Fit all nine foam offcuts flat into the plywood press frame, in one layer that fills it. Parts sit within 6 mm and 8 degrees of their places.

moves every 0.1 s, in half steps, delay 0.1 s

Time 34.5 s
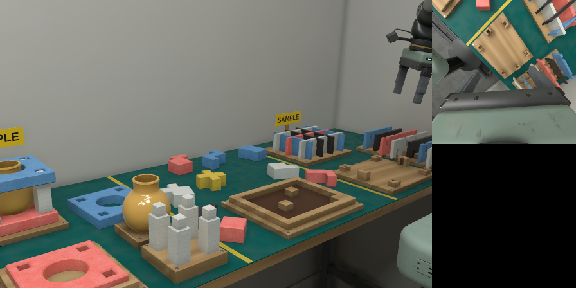C516 R636553564486599506494493600110e643463476

hold
B500503500
B500511500
B500522500
B500534500
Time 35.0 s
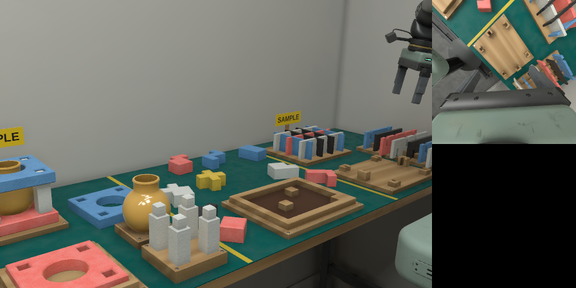C516 R632553561485599506494494600110e639463473

B500544500
B500551500
B500557500
B500562500
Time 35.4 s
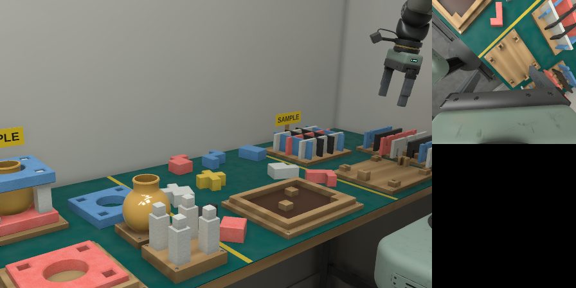C516 R615553548486599506494494600110e622463460

B500565500
B500566500
B500564500
B500561500
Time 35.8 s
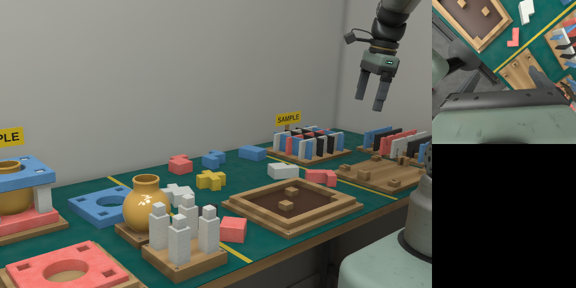C516 R593553529486599506494493600110e600463441

B500556500
B500549500
B500541500
B500531500
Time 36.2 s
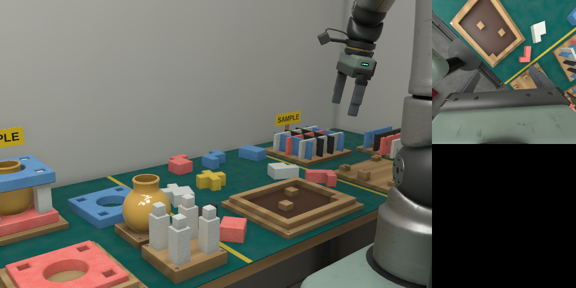C516 R575553515486599506494493600110e582463427

B500521500
B500510500
hold
hold
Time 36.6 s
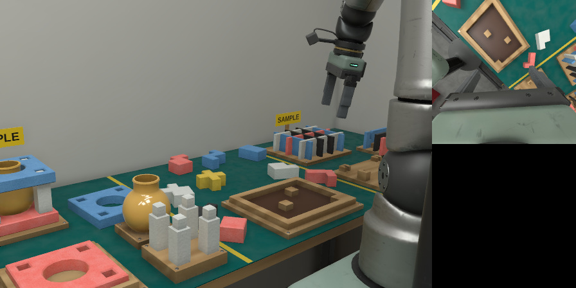C516 R571553512486599506494493600110e578463424

R493502497499498502461 B500500500
R480506492500492504500
R455516483498482510500
R428526474495472517500
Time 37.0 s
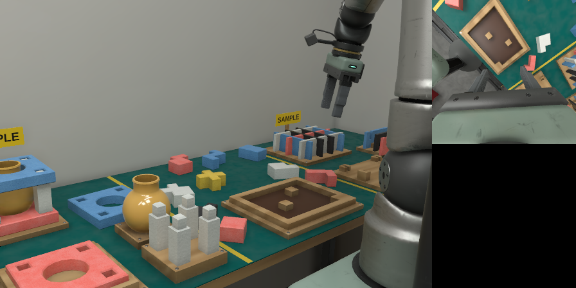C516 R566555510481598504488494599071e578463424

R410534467493464523500
R399538462492460525500
R396538459488458523500
R395538456486458524500
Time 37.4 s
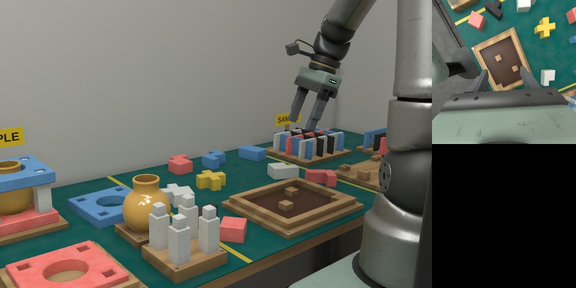C516 R544563502466593489460496592071e576465430

R397536457484458524500
R398536458484458522500
R399536456481458520500
R400536454480458518500
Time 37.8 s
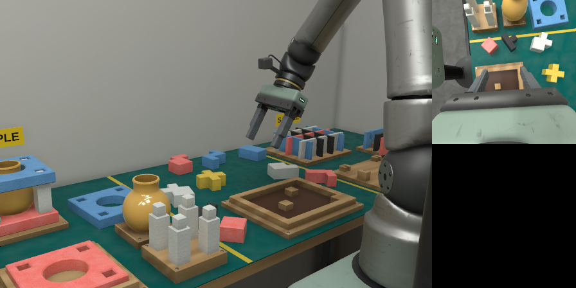C516 R522571492458584465433498574071e572469444

R402536455480458518500e474544584
R406538456479458515500
R410542460478460512500
R418546464478464510500
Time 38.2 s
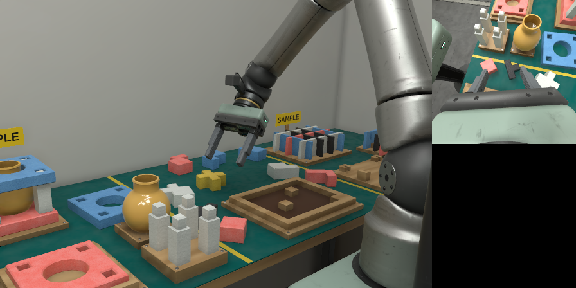C516 R501580483465572440413500550071e564481462

R444542474486476507500
R468536484492486503500
R488522493497494503500
R496512498
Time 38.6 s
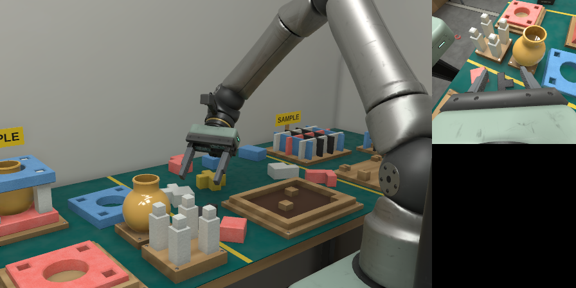C516 R492588479472565430407500537071e557490472

R502504501
hold
hold
hold
R501506503
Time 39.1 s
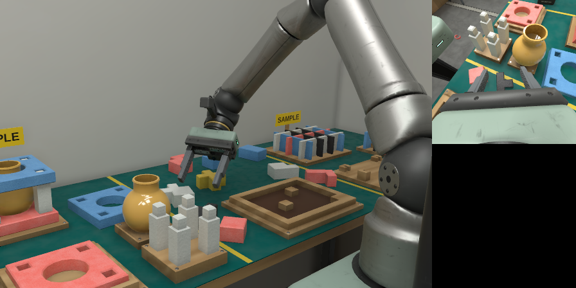C516 R492588479471565430407499538071e557490472

R505512504501500498500
R505524504
R505536504
R503546503498500499500
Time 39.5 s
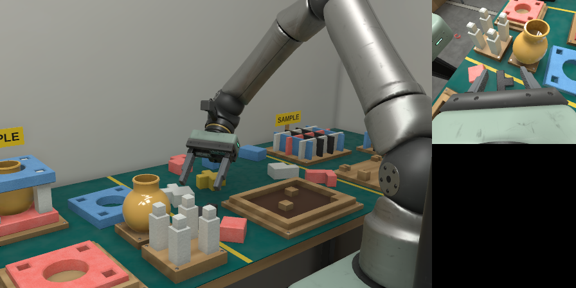C516 R493592479472566430407500538071e557493474

R501550503
R500550500
R500544500
R500530500
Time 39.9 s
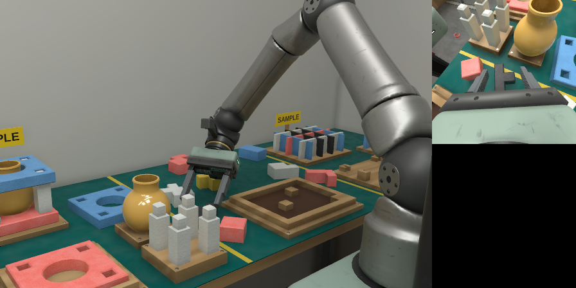C516 R493603480472565430407501538071e555499479

R500516500
R500506500
hold
R500500500500500500470
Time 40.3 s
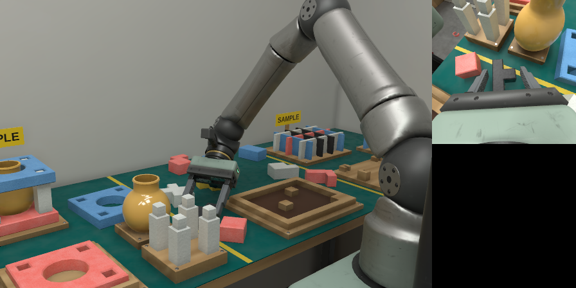C516 R493606480472565430407501538071e554500480

hold
hold
hold
hold
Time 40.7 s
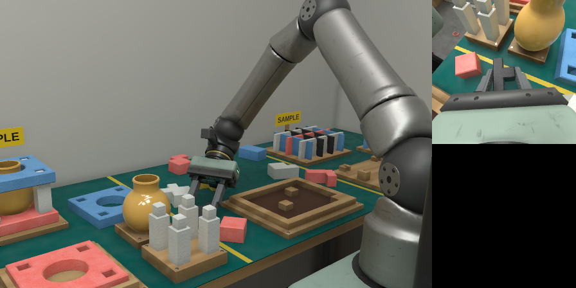C516 R493606480472565430407501538045e554500480

hold
hold
hold
R506492502500494500500
R514480508500484500500
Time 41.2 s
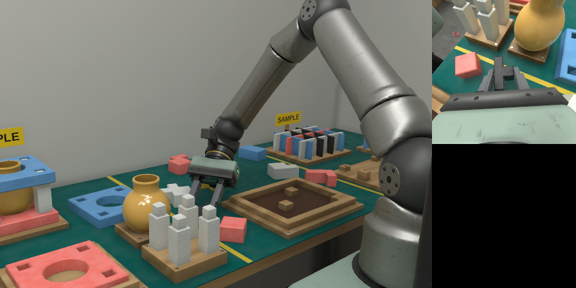C516 R493606480472565430407501537042e554500480

R532456518500466500500
R550440525500446500500
R560442532500434500500
R567458537500428500500
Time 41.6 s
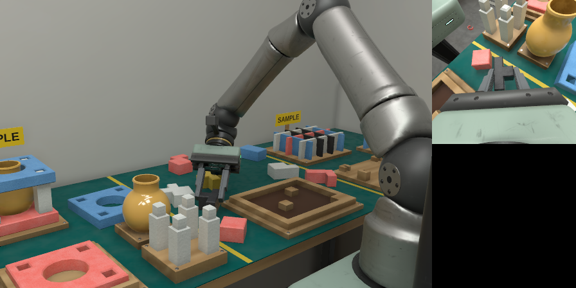C516 R502596484495566425400500507042e552499479

R570478540500426500500
R569492542500424500500
R568500544500424500500e484514506
R568500546501424498500e490506502
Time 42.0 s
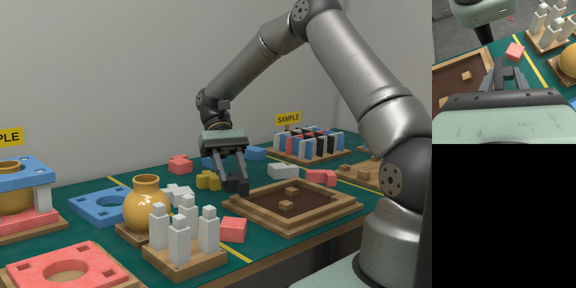C516 R517591493535566433411500454042e549502479

R564502548501424498500
R564502548500424500500
R564500550500424500500
R561500551500424500500
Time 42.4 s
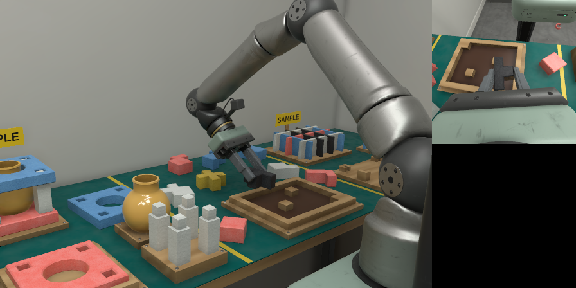C516 R531591504565566463450500413042e548499477

R556502552500424500500
R556500552500424500500
R556500554500424500500e534458471
R552500552500424500500e541458469
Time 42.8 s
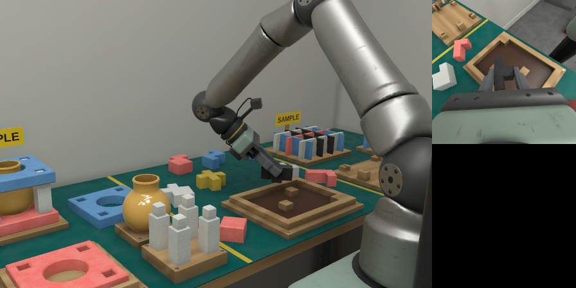C516 R544591515575566504505500400042e553491471

R548502550500428500500
R542506546500432500500
R532514533500448500500
R520518519502468501500
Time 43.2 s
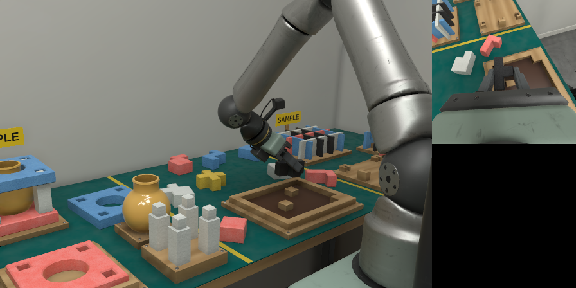C516 R554593525563566541554500416042e561483465

R509516510502484501500
R503510503
R500504500
hold
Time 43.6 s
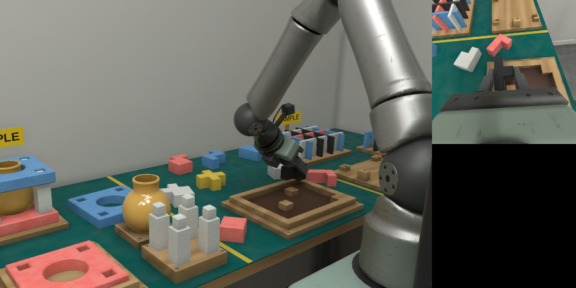C516 R556595527558566548563500422042e562483465

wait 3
R498502499
R496502498
R497502497
R495502496
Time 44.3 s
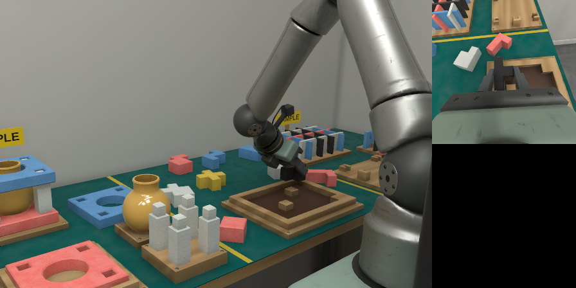C516 R555596527559566548563500422042e561484466

R495504496501502498500
hold
hold
R501500498
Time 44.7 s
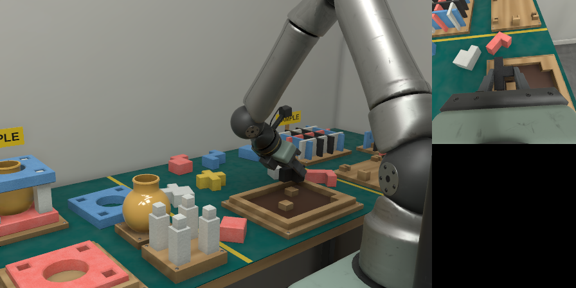C516 R554596526559565547562500422042e560484466

hold
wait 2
R500502500500498500500
R500506500
R500512500
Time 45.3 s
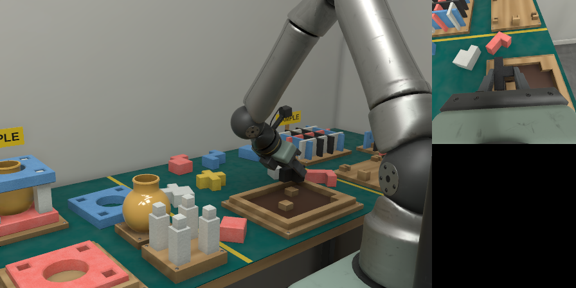C516 R554597526559565548563500422042e560484466

R500516500
R500518500
R500520500
R500520500
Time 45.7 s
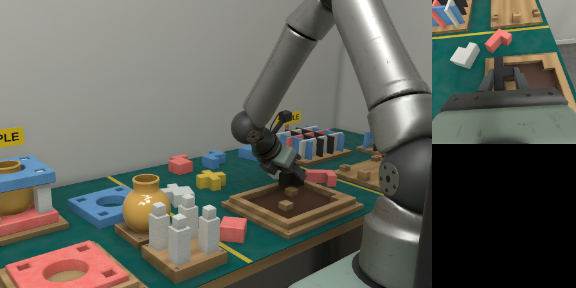C516 R554600526559565548563500422042e559487469

R500516500
R499510502
hold
R500502500
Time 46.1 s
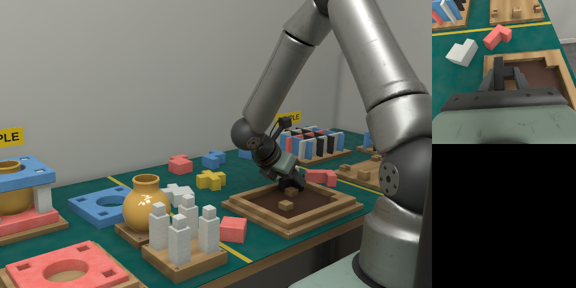C516 R554603526559565548563500422042e558488470

hold
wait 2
R500500500500500500519
hold
hold
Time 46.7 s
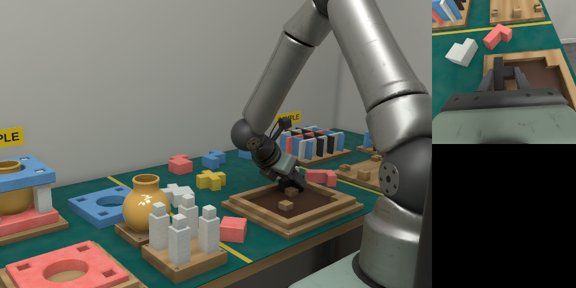C516 R554603526559565548563500422061e558488470

hold
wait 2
R500492500
R500480500
R500460500e516478478
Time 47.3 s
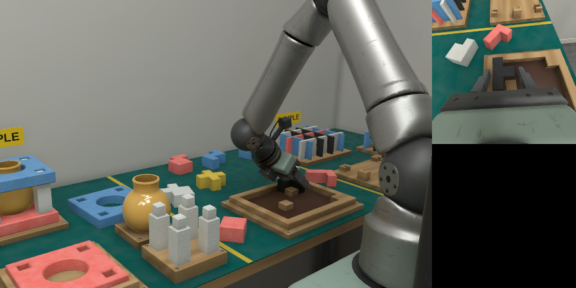C516 R554602526559565548563500422061e559487469

R497448501500498500500
R485456511500490500500
R462474523500478500510
R433488541499462502500
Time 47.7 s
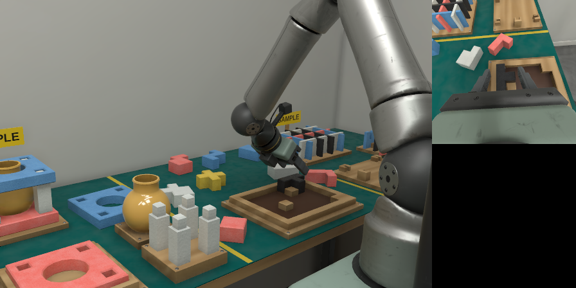C516 R552593528556565551567500426061e561482464

R409496557497446501500
R394500566497438501500e498510514
R388502566497434503500e502514520
R385502567497434503500e502516520
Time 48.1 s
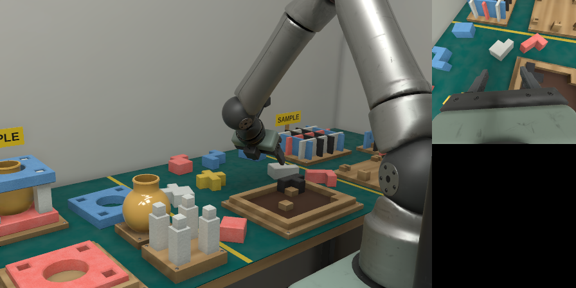C516 R531592541531567568591500458071e560484466

R384502566497432501500e503522525
R384500564497432501500
R386500561497432501500
R386500561497432501500
